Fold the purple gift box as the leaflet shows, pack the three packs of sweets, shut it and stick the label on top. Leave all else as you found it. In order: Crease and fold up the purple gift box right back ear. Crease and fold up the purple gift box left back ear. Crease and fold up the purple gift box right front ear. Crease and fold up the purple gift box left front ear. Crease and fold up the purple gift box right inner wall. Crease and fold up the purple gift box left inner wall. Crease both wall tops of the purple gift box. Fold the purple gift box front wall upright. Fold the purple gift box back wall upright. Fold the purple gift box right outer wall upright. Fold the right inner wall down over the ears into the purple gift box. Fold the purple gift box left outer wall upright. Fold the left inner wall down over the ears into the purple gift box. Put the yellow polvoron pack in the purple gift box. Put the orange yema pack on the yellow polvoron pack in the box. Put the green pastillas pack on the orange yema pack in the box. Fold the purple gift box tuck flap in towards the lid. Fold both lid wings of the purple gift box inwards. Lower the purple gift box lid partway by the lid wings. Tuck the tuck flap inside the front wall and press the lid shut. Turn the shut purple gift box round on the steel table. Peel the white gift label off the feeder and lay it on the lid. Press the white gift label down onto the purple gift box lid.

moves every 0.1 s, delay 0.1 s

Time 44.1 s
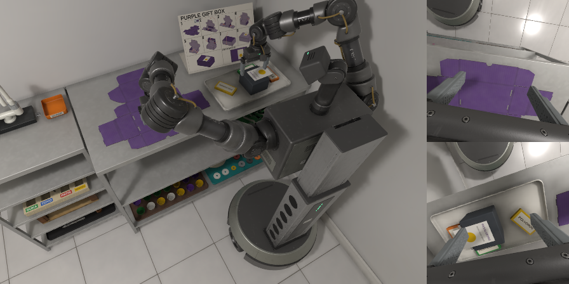C555 R551732512500600500409500460110e615640490 L448735439500600500409500460110e469654380

hold
R500498500 L500498500
R500492500e500492500 L500492500e500492500
R500484500e500484500 L501484500e500484500
R501477500e500478500 L501477500e500478500
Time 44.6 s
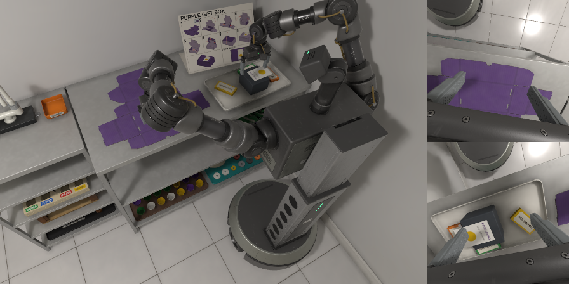C555 R551730512500600500409500460110e615639490 L448733439500600500409500460110e469653380

R501473499e501476498 L501472500e502475500
R501473500e501476498 L500472500e502475500
R500476500e500478500 L500476500e501477500
R500479500e500479501 L500480500e500479500
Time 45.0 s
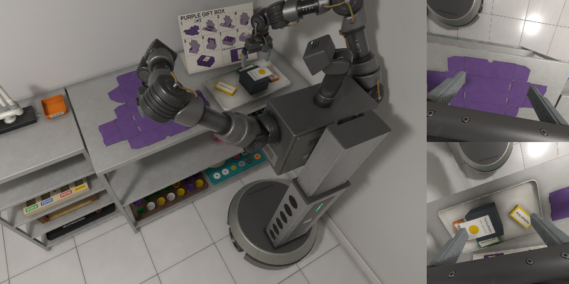C555 R551719511500600500409500460110e615630489 L448722439500600500408500460110e470643380

R500479500e500479500 L500479500e500478500
R500480500e500479500 L500479500e499479500
R500479500e500479500 L500479500e500479500
R501479500e500479500 L500479500e500479500
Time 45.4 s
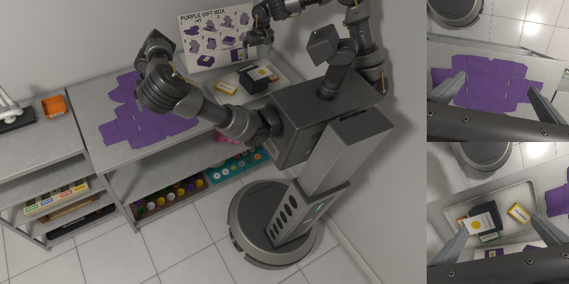C555 R551710511500600500409500460110e615621490 L448713439500600500408500460110e470634380

R500480500e500479501 L500481500e499480500
R500486500e498481503 L501486500e496483499
hold
L500499500
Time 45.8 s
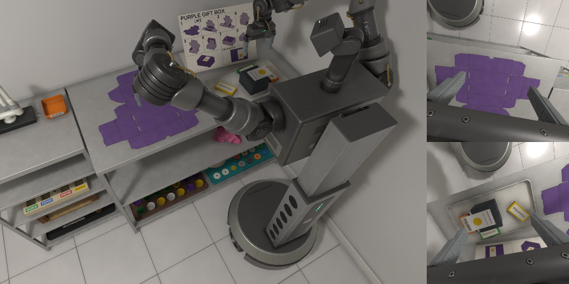C555 R551703511500600500409500460110e615612490 L448707439500600500409500460110e469626380

R500500500
L500498500
hold
hold
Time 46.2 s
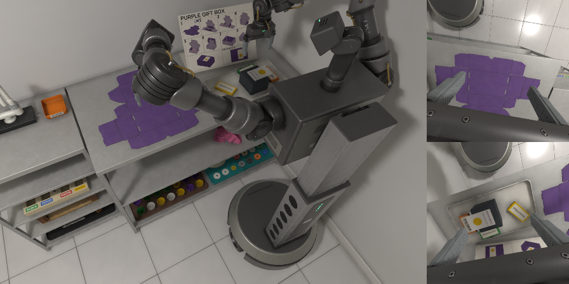C555 R551704511500600500409500460110e614612490 L448707439500600500409500460110e469626380

B500500502
B500500506
B500500513
B500500520
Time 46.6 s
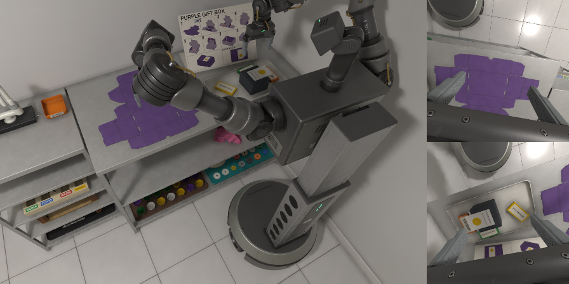C555 R550704511500600500409500459110e614612490 L448707437500600500409500459110e469626379

B500500527
L500500498 B500500533
B500500539
B500500546
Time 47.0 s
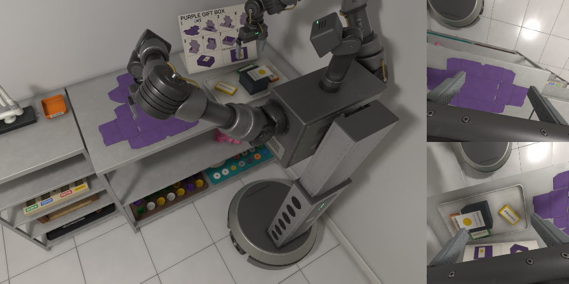C555 R541704506500600500413500451110e608612491 L446707423500600500413500451110e472626369

B500500551
R499500499 B500500556
L500499499 B500500561
B500500565
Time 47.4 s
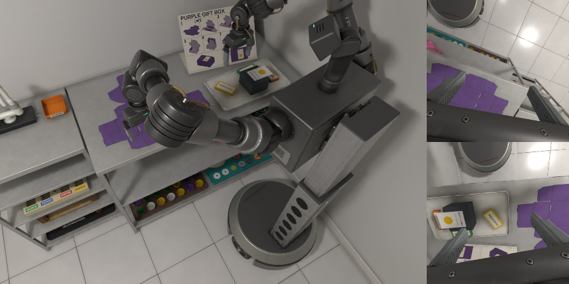C555 R526704494500600500422500437110e595612490 L446707398500600500422500437110e480626349

L500500499 B500500569
B500500573
B500500577
B500500579
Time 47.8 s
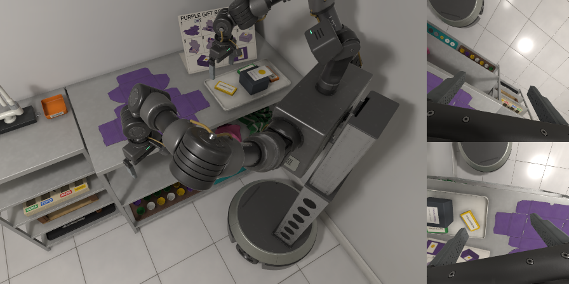C555 R510704476500600500438500422110e578612487 L452707364500600500437500422110e495626324

R501499499 L501499499 B500500580
B500500583
B500500584
B500500584
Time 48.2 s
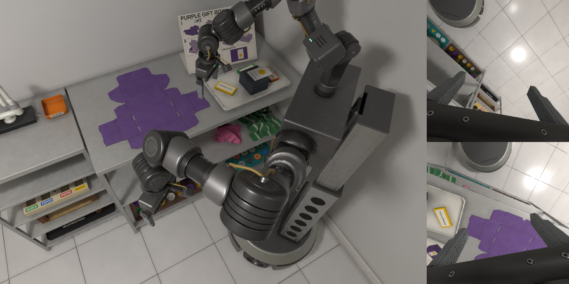C555 R497704450500600500459500409110e560612478 L468707327500600500459500409110e520626300

B500500584
B500500583
B500500581
B500500579
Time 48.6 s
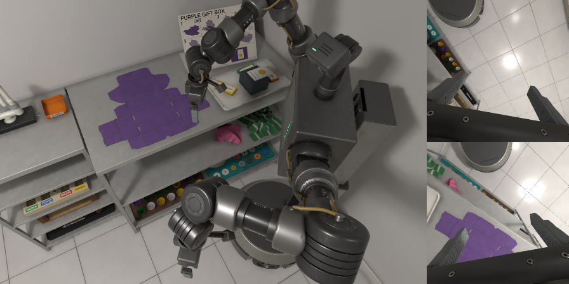C555 R490704422500600500483500401110e544612465 L494707296500600500483500401110e551626282

B500500577
B500500575
B500500570
B500500567
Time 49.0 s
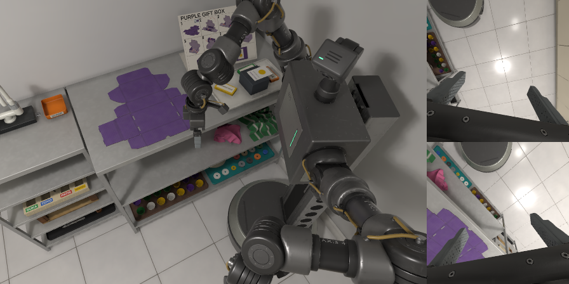C555 R490703395500600500507500400110e533612450 L523707273500600500506500400110e582626273

B500500563
L500500501 B500500558
L499500501 B500500553
B500500547
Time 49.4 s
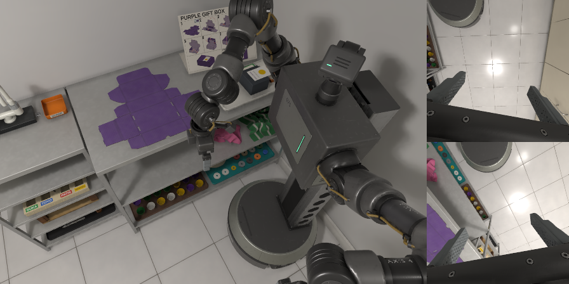C555 R495703374500600500525500403110e527612435 L551707261500600500525500403110e609626272

R499500501 B500500541
B500500535
B500500529
L499499501 B500500522
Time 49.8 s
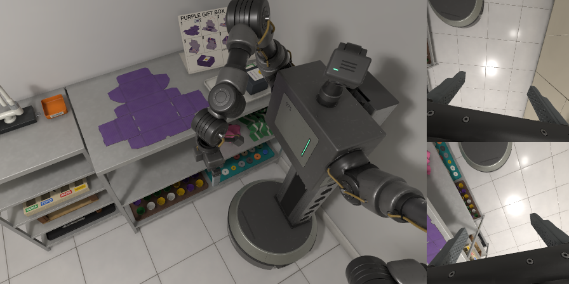C555 R500703361500600500537500407110e524612425 L569707256500600500537500407110e627626274

B500500515
R499500502 L498500501 B500500509
B501500503
B508500500
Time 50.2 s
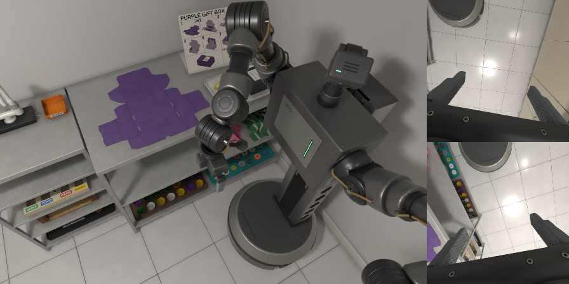C555 R502704357500600500541500409110e524612421 L575707254500600500540500409110e634626275

B518500499
B529500500
B538500500
B547500500
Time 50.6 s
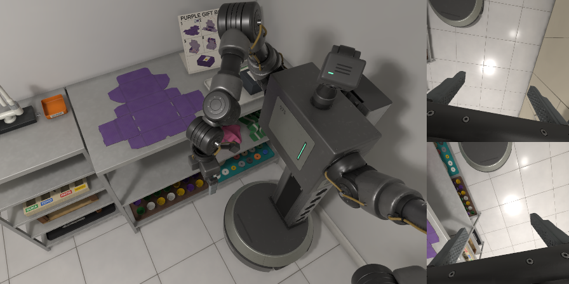C555 R494703354499600500541500409110e517612418 L567706251499600500540500409110e627626272

B554500499
B559500500
B563500500
B567500500
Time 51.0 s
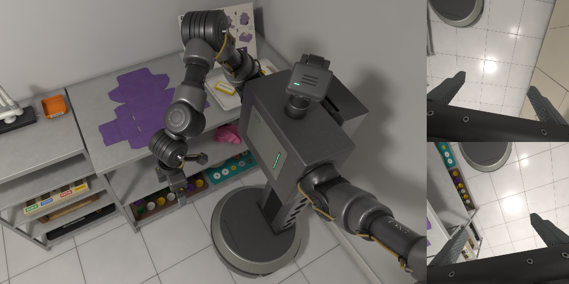C555 R472703344500600500540500409110e496612409 L544707241500600500540500409110e606626263

B567500500
B566500500
B563500500
B558500500
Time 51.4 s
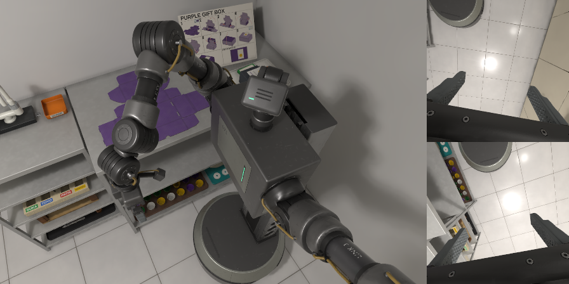C555 R444704332500600500540500409110e469612397 L517707229500600500540500409110e579626251

B552500500
B545500500
B536500500
L502499501 B526500500
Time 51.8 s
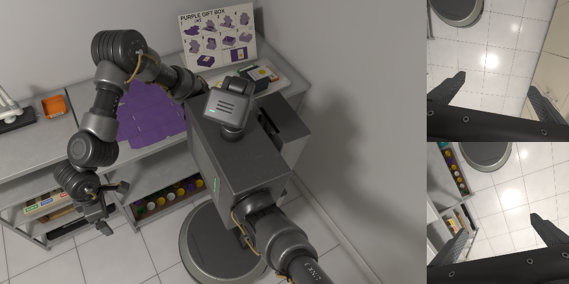C555 R424704323500600500540500409110e448612387 L497707220500600500540500409110e558626242

B516500500
hold
B500500496
B499500489
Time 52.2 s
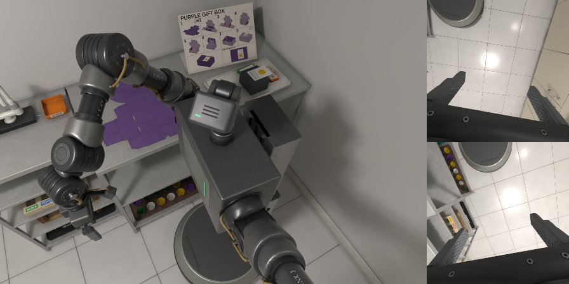C555 R419704321500600500540500409110e441612384 L491707218500600500540500408110e551626238

B500500481
B500500473
R497501501 L496500500 B500500466
B500500460
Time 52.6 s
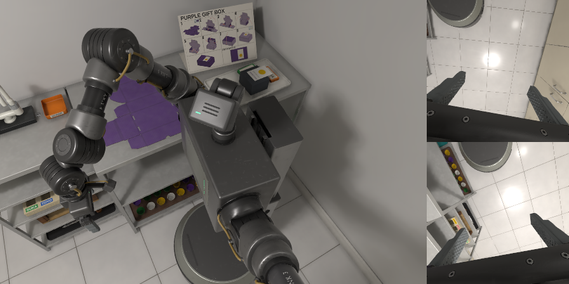C555 R416704328500600500534500406110e442612389 L482707220500600500534500406110e544626237

B500500454
B500500447
L499500501 B500500442
B500500437
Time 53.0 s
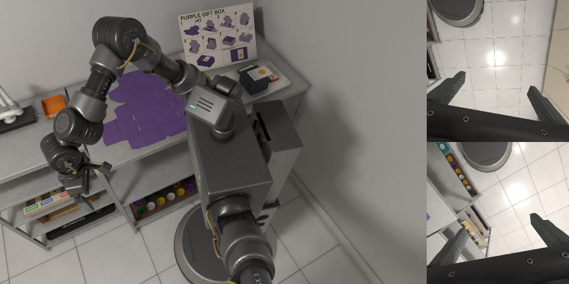C555 R411703344500600500520500402110e444612400 L460707227500600500520500402110e525625235

R499500501 B500500432
R500500502 B500500429
B500500425
B500500422
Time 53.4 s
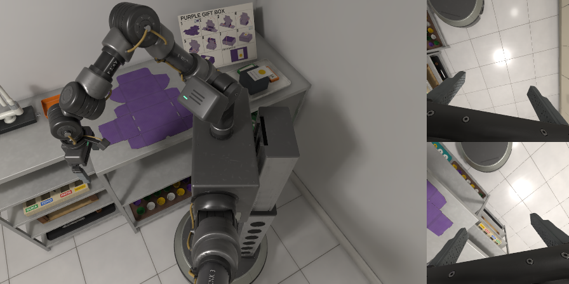C555 R407704368500600500499500400110e451612415 L430707244500600500499500400110e496625237

L500499501 B500500420
B500500418
B500500416
B500500417
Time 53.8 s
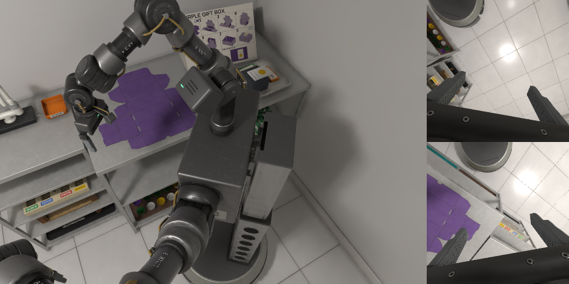C555 R409704396500600500474500403110e464612431 L401707270500600500474500403110e464625248

B500500418
B500500419
L501500500 B500500419
B500500422
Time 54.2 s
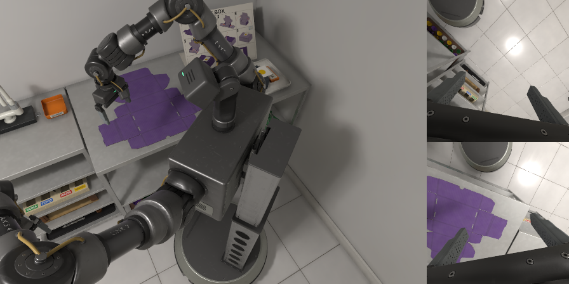C555 R418704423500600500451500413110e480612443 L379707304500600500451500413110e434625266

B500500425
B500500430
B500500433
B500500439
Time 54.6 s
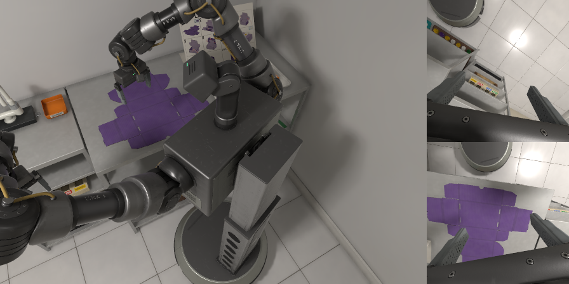C555 R432704445500600500433500426110e497612451 L367707337500600500433500426110e412625289

B500500445
L500500499 B500500449
B500500456
B500500462
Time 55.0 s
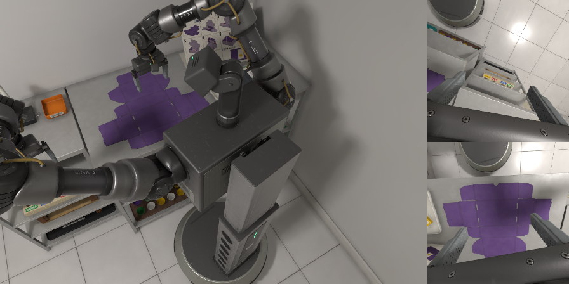C555 R445704459500600500422500438110e511612454 L363707363500600500421500438110e399625309

R499500499 B500500470
L500500498 B500500477
L500500498 B500500484
L500500498 B500500491
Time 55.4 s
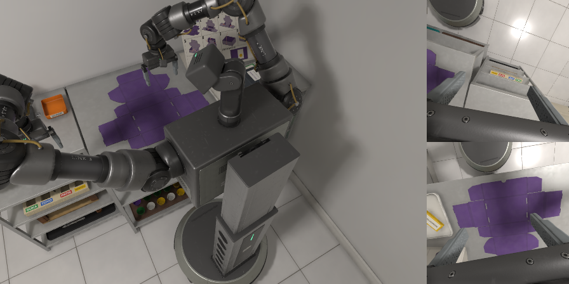C555 R453704465500600500416500445110e518612454 L363707377500600500416500445110e393625321

hold
hold
hold
hold
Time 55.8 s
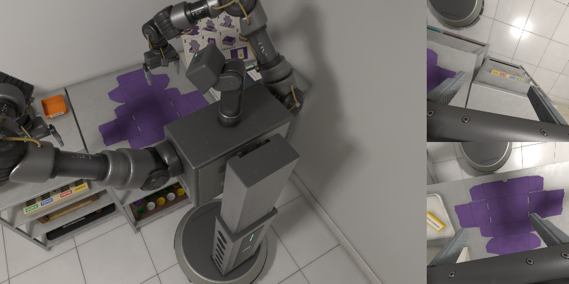C555 R454704466500600500416500446110e520612454 L363707378500600500416500446110e392626323

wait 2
L500501498
L499503496502501499500
L497506493503502499500
L496509490504502498500
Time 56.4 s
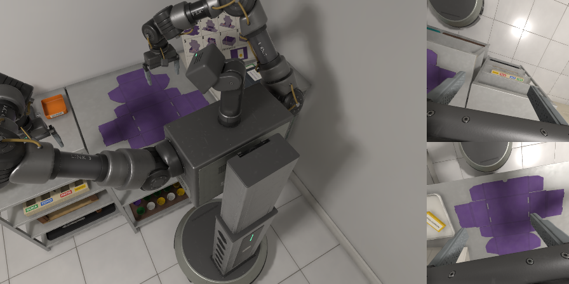C555 R454704466500600500416500446110e519612454 L363707377501600501416501446110e392626322

L496513487505503497500
L496517487507504497500
L497521488508506496500
L499526490509507496500
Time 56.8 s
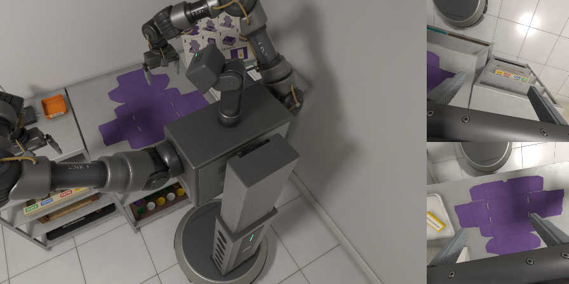C555 R454704466500600500416500446110e519612454 L361712373504600509414508450110e390634313

L501531494510509495500e488543474
L505535500511512495500e487548477
L508539507512515495500e485553483
L512540516512517496500e484556489
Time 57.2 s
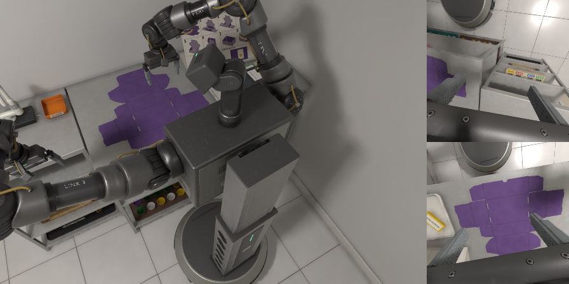C555 R454704466500600500416500446110e519612454 L361725370513597522409520464110e386651302

L516541525513519496500e482558498
L520539534513522497500e480558508
L525536542514525499500e479558517
L529531549514528500500
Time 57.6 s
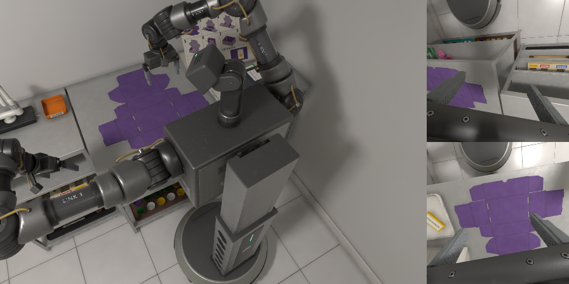C555 R454703465500600500416500446110e519612454 L367741379525590534404529494110e379674301

L533526555514530502500e479547537
L535520556514531504500e479537545
L537513558514532506500e482528551
L538507556513532508500e484521556
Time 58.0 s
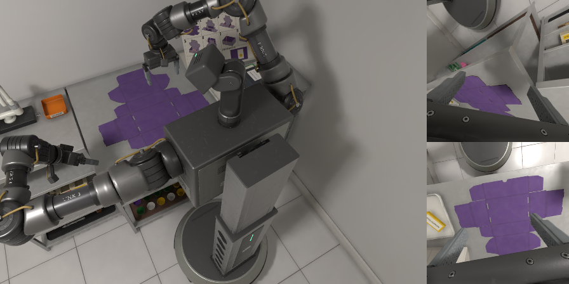C555 R454704466500600500416500446110e519612454 L379752401538584538411523539110e370694315

L538503554512533510500e487514560
L536499549511532511500e490504560
L534496544510532512500e493495560
L530494539509530513500e496487557
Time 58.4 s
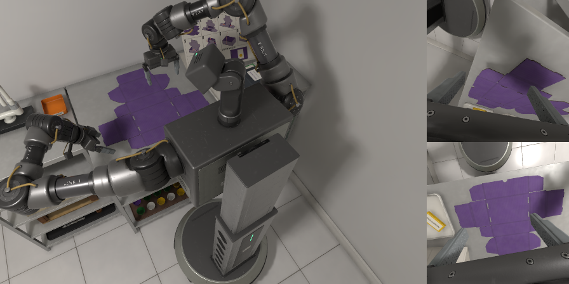C555 R454704466500600500416500446110e519612454 L394754423544584533437503577110e364700339

L526492534509528514500e499483552
L522491528508526514500e502481545
L518492523506523513500e503478541
L515493519504520512500e505478537
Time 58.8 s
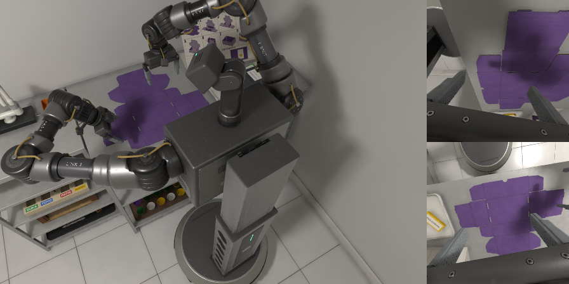C555 R454704466500600500416500446110e519612454 L405751438539588526474483595110e362693361

L511493516504517511500e506481530
L508494512503514509500e505483523
L506495508502511507500e504486517
L503496506501507505500e503490512
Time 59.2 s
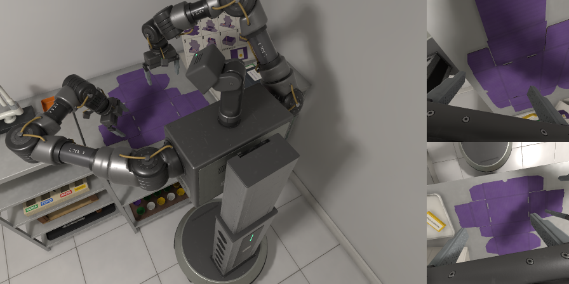C555 R454703466500600500416500446110e519612454 L410749445531593522502477597110e364685374

L502498503501504503500e503494507
hold
hold
R500501501500502500500 L499500501500500501500
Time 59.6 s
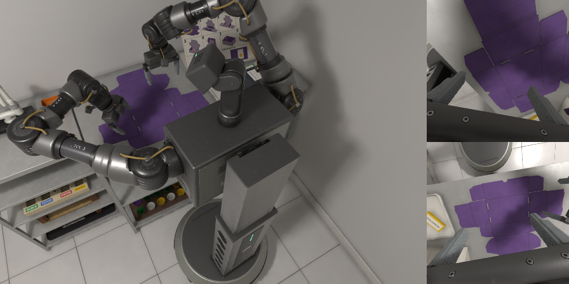C555 R454704466500600500416500446110e519612454 L410748446528594521511476596110e365682377

R500506507500512500500 L498501505500503502500e502494506
R500512516499524500495 L496503511500506502495e504488510
R501518525499536500500e498518531 L493505517500510503500e507485516
R501523530499544501492e498523538 L490507521500512505493e509486521
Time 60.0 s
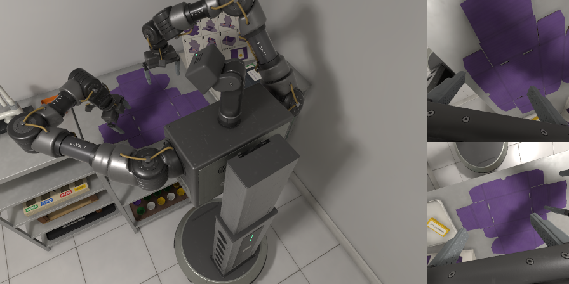C555 R453706468500600500408500460110e519614458 L410748448527594520515476596110e366680379

R501524532499548501500 L489507523500513506500e510489524
R501525532499550500497 L489507522500513506497
R501525531499550500500 L490506521501513506500
R500527530499549500497 L490507521501513506497
